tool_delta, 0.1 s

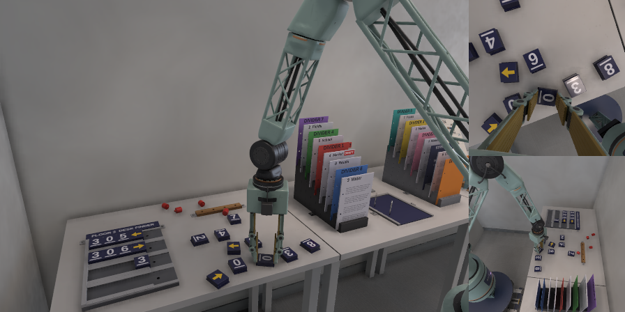R 100 606 844, 0 100 0, 99 -1 -13, 49. Base. Camera 639, 0 31 95, 100 0 0

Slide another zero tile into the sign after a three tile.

R500499486500500500491
